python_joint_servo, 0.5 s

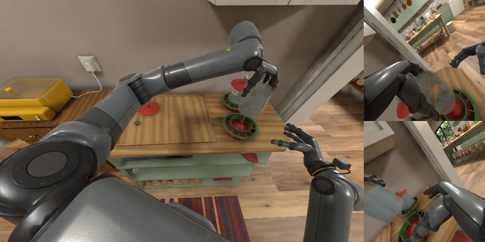R joints -12 13 4 130 45 -45 54, 548 -219 898, 46 85 -26, 88 -48 0, 96, tips 17 -13 122, 29 106 123, 6 107 125, -18 107 121. L joints 72 36 -49 97 66 -67 19, 624 -71 1019, 9 -10 -99, -62 77 -14, 96, tips 17 11 122, 29 -104 123, 6 -104 125, -17 -99 121. Torso joints 556. Base. Head 25 49. Camera 121 32 1313, 59 27 -76, 42 -91 0
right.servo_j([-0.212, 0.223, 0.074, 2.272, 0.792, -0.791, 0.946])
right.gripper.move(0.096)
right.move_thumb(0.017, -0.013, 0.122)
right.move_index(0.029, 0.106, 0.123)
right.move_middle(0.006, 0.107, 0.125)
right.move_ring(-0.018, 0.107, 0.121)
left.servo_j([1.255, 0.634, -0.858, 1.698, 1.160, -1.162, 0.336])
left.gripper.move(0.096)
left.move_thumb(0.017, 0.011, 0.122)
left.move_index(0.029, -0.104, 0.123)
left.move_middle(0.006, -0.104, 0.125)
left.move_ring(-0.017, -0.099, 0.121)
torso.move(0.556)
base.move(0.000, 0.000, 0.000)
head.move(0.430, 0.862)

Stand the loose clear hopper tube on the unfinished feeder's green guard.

right.servo_j([-0.211, 0.223, 0.075, 2.273, 0.791, -0.792, 0.947])
left.servo_j([1.136, 0.622, -0.942, 1.719, 1.032, -1.054, 0.347])
left.gripper.move(0.084)
left.move_thumb(0.017, -0.005, 0.125)
left.move_index(0.028, -0.094, 0.126)
left.move_middle(0.006, -0.093, 0.126)
